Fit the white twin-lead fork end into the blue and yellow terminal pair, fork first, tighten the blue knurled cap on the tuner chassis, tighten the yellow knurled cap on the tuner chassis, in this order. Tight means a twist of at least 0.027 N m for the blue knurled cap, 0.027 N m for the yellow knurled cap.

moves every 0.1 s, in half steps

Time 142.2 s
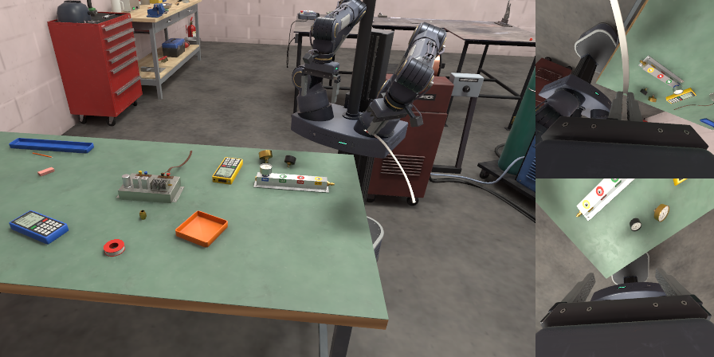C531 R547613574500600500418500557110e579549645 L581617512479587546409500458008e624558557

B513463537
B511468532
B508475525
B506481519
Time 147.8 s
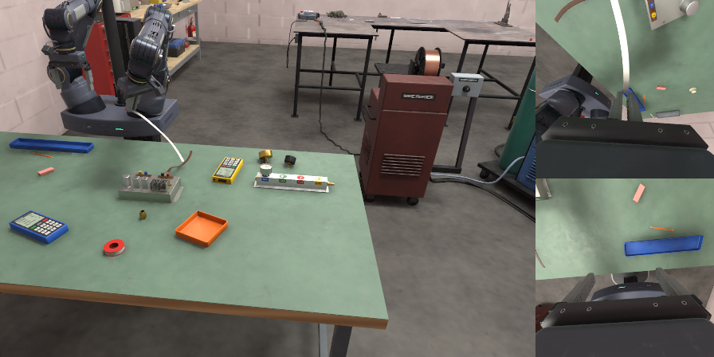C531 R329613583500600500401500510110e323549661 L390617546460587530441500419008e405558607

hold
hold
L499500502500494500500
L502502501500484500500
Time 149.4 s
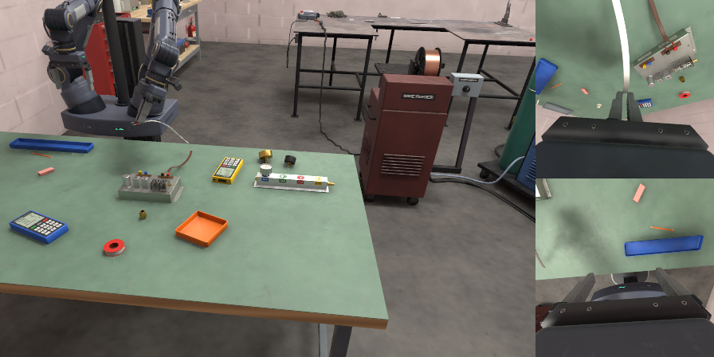C531 R329613583500600500401500510110e323549661 L397626543463587467567500426008e407545633

L511524499500436500500
L514536498500434500500
L512548497501438498500
L511558496501442498500
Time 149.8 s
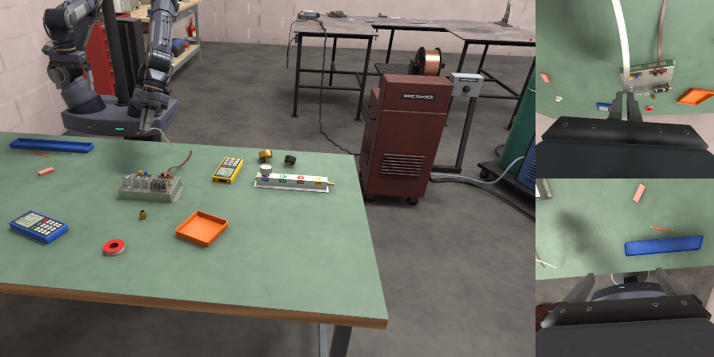C531 R329613583500600500401500510110e323549661 L400634542480587455592501460008e405543636

L509566492501452498500
L507566488500464500500
L502564481498476499500
L498560478498488499500
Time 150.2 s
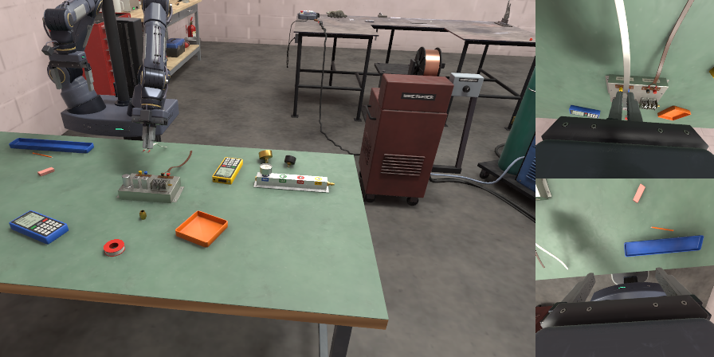C531 R329613583500600500401500510110e323549661 L401650538494587451599500488008e399545626

L498552478
L496542479500500500500
L497528485
L496516492
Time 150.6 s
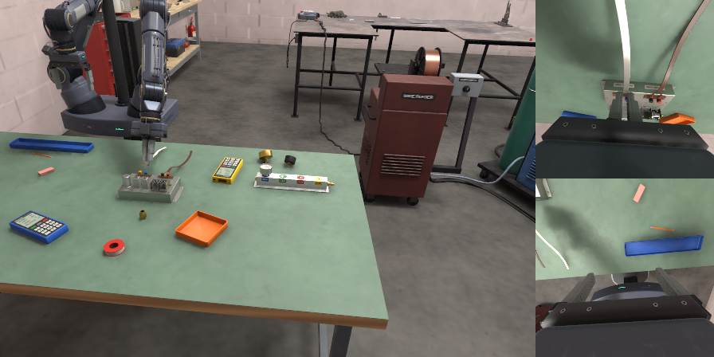C531 R329613583500600500401500510110e323549661 L401659533494587451599500489008e399550616

L497506498
hold
hold
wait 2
L497504500500498500500
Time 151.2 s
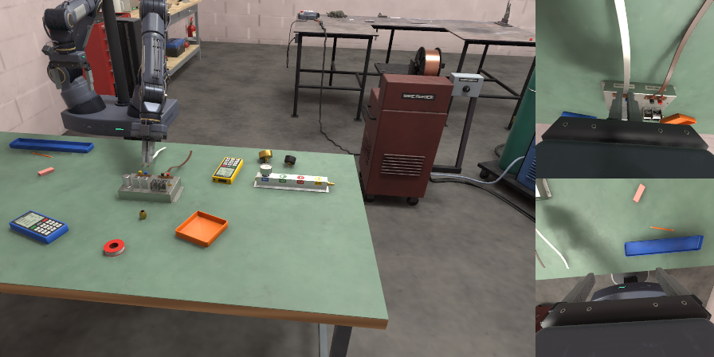C531 R329613583500600500401500510110e323549661 L401660533494587451599500489008e399551615

L497512500500496500500
L496518499500494500500
L496522499
L496516499500498500500
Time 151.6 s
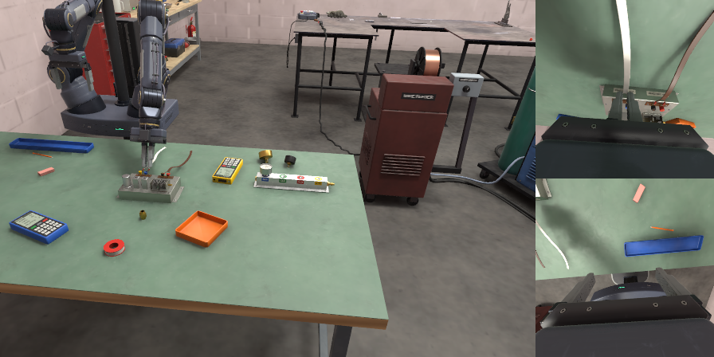C531 R329613583500600500401500510110e323549661 L400664533496587451600500492008e398552612

L499508502
L499502502
hold
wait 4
L499500502
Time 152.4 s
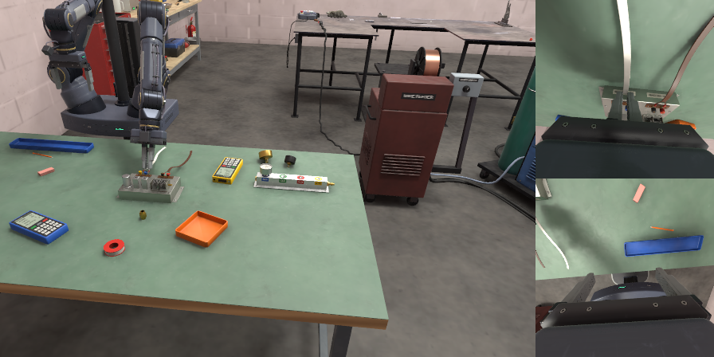C531 R329613583500600500401500510110e323549661 L400665532496587451600501493008e399553611

L497500500
L497500500
L499500502
hold
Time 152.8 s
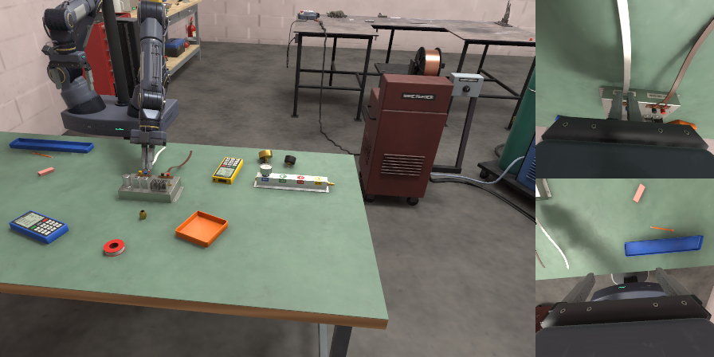C531 R329613583500600500401500510110e323549661 L400666532496587451600501493008e399553610

hold
L498500503
hold
L499500502
L499498502
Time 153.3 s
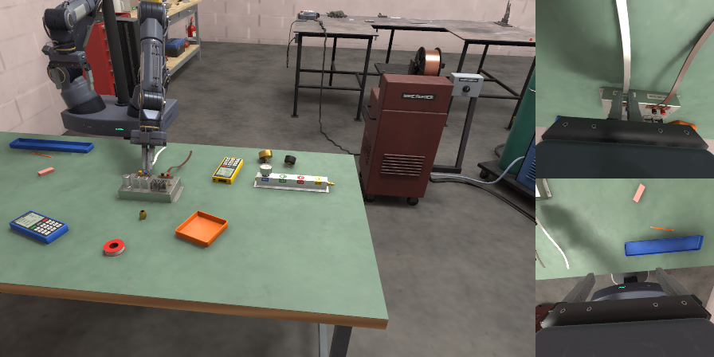C531 R329613583500600500401500510110e323549661 L400666532496587451600501493008e399554610

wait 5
L499496502
L499494502
L499490502
hold
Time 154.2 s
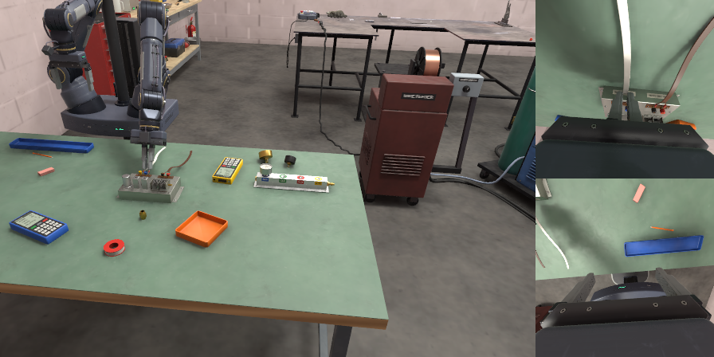C531 R329613583500600500401500510110e323549661 L400665532496587451600501493008e398553611

L497494500
hold
L498498499
L497498498
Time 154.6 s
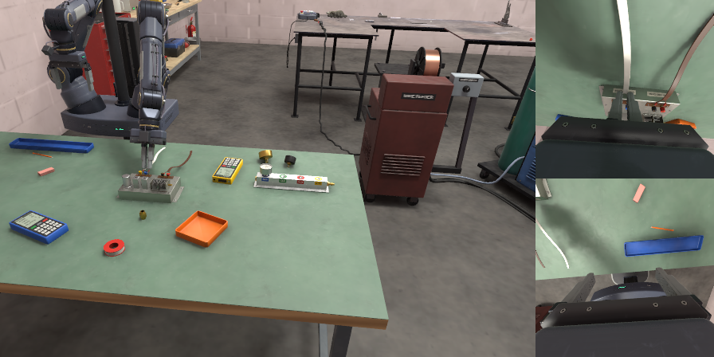C531 R329613583500600500401500510110e323549661 L400665532496587451600501493008e398553611

L497498498
L498498499
L498498499
L498498499
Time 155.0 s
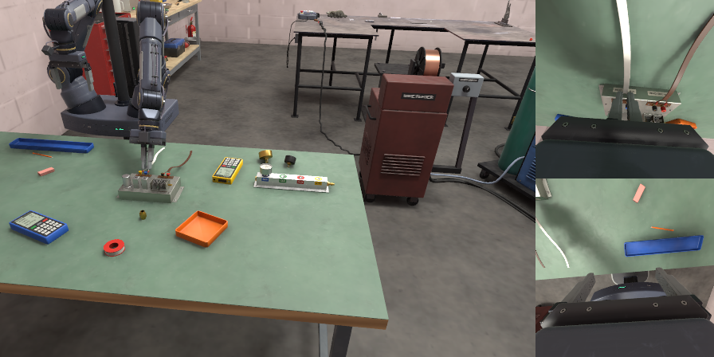C531 R329613583500600500401500510110e323549661 L400665531496587451600501493008e398553610

L497498498
L498496496
L497496495
L499498502500500500500
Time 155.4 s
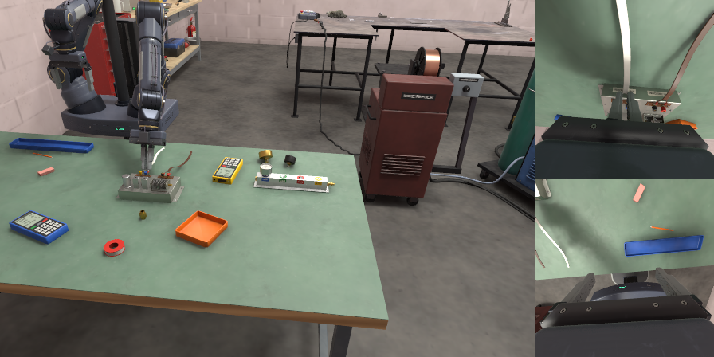C531 R329613583500600500401500510110e323549661 L400665531496588452600501493008e397554609

L499498502498500499500
hold
hold
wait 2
L497496500
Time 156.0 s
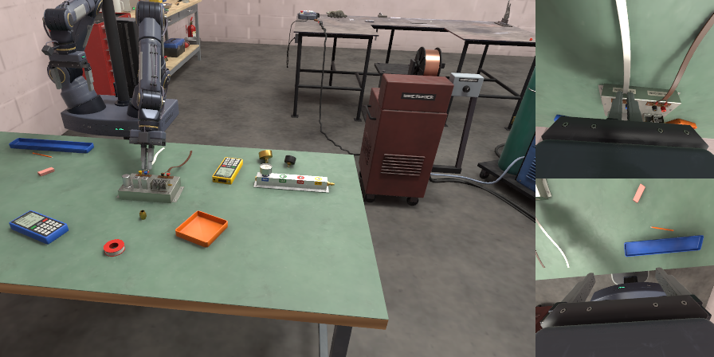C531 R329613583500600500401500510110e323549661 L400665531496587452600500493008e397553610

L496496502
hold
L496496502
hold
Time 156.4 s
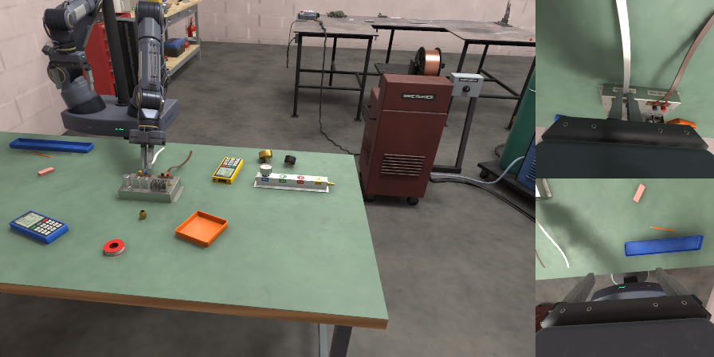C531 R329613583500600500401500510110e323549661 L400665531496587451600500493008e397553610

L499496502
L500496500
hold
L498498499
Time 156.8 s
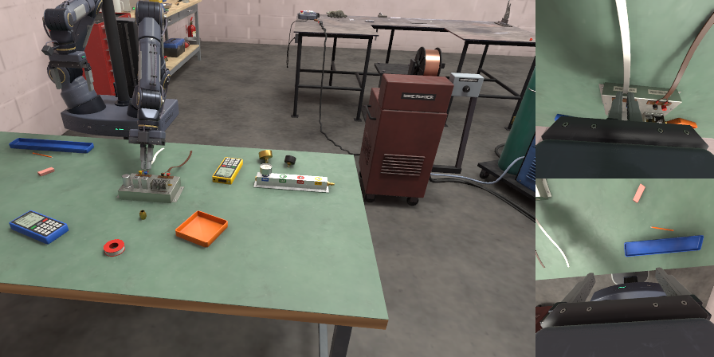C531 R329613583500600500401500510110e323549661 L400664530496587452600500492008e397553610

L497498498
L497498498
L497498498
L497498498
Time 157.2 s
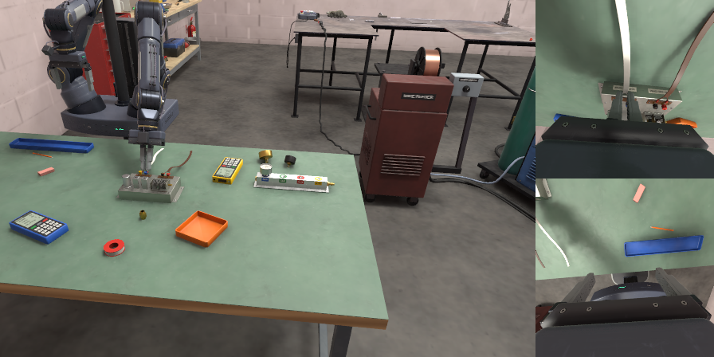C531 R329613583500600500401500510110e323549661 L400664529497587451600500493008e396554609

L497498498
hold
L497498498
L497498495
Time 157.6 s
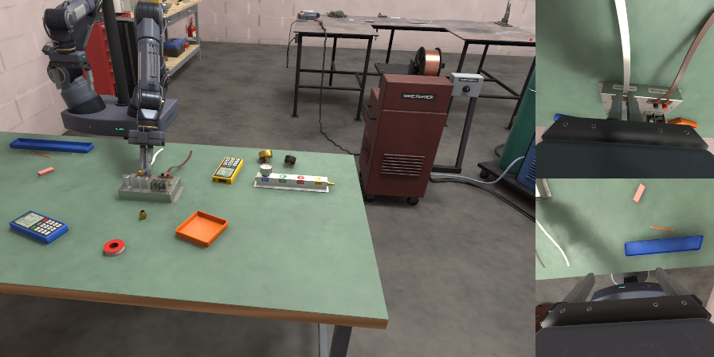C531 R329613583500600500401500510110e323549661 L400664529496588452600500493008e396554609

L499498502
hold
hold
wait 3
L497498500500500500510
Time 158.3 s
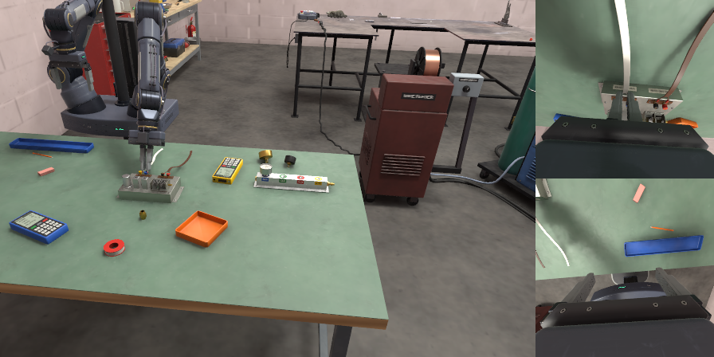C531 R329613583500600500401500510110e323549661 L400664529496587452600500493008e396554609

hold
hold
hold
hold
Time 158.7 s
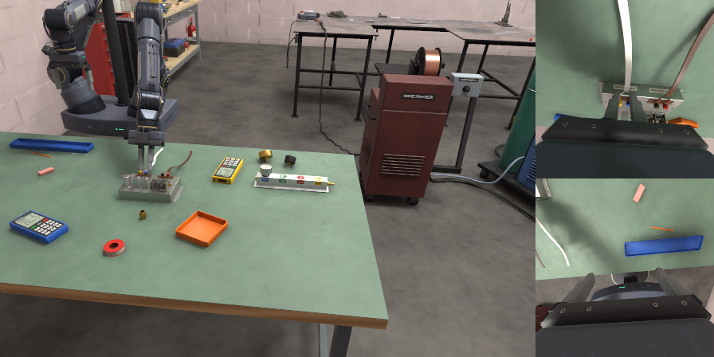C531 R329613583500600500401500510110e323549661 L400664529496587452600500493018e396554609

L499492504
L499486504
L499482502503504500500
L500480497507512498500
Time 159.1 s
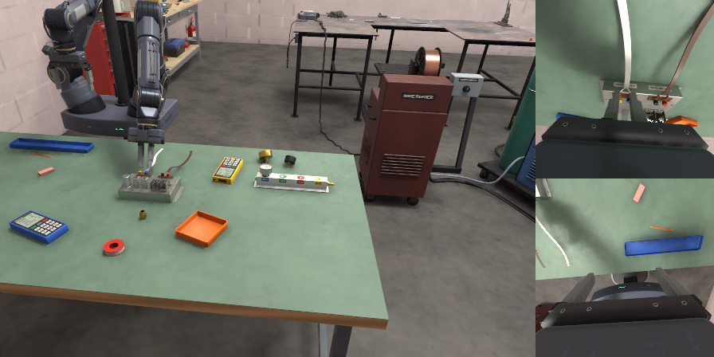C531 R329613583500600500401500510110e323549661 L400662529495588453600500490018e396553610

L502484494521528496500
L505492491536546490500
L507498488544556484500
L508500486545562479500
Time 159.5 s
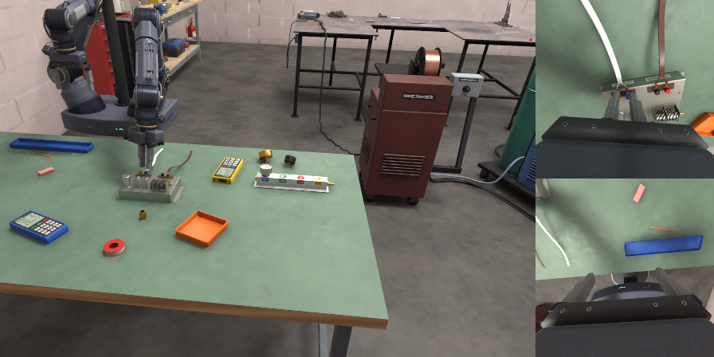C531 R329613583500600500401500510110e323549661 L401661526492598481590499456018e395558603

L506502489537554479500
L505506494528542481500
L502508497517526488500
L500512500
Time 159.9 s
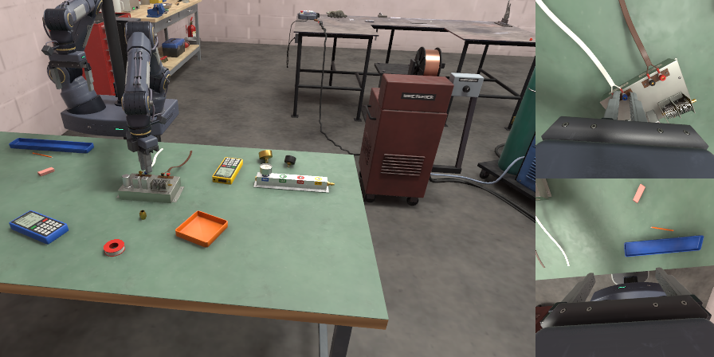C531 R329613583500600500401500510110e323549661 L403662524500600500575500434018e391567593

L500510503
L498508503
hold
hold
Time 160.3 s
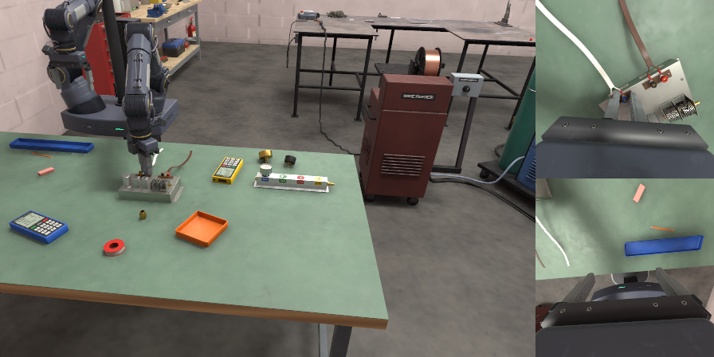C531 R329613583500600500401500510110e323549661 L402664524500600500575500434018e391568592

hold
hold
hold
L499498502500500500482
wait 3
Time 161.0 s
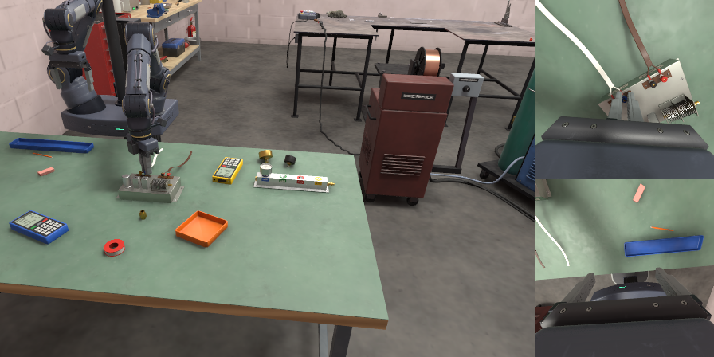C531 R329613583500600500401500510110e323549661 L403664524500600500575500434009e391568592

hold
hold
L499498502500520500500
L500498500500558500500
L500498497500588500500
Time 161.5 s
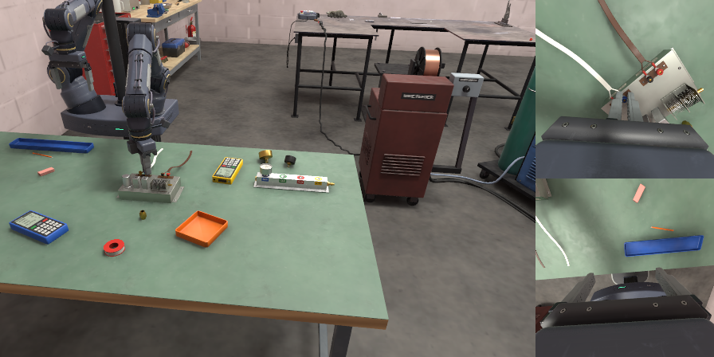C531 R329613583500600500401500510110e323549661 L403664524500600500561500421009e393568592

L500498497500600500500
L500498497500600500500
L498498496499600502500
L498498496499600502500
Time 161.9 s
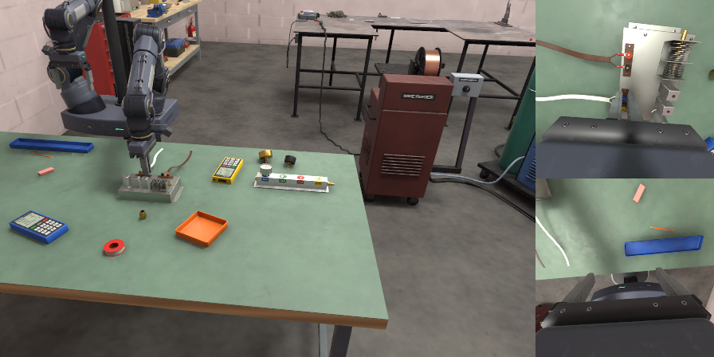C531 R329613583500600500401500510110e323549661 L403664523500600500490500400009e398570593

L495498496500600500500
L495498496500600500500
L494498498500602500500e528512500
L494498498500580500510
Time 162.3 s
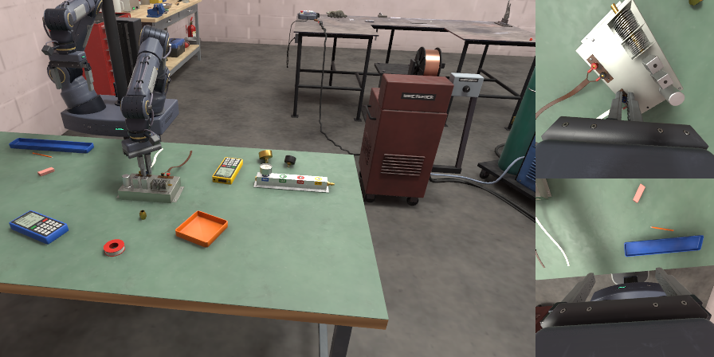C531 R329613583500600500401500510110e323549661 L403664522500600501420501440009e403571593

L496498499499542502506
hold
hold
L497498500498500499500
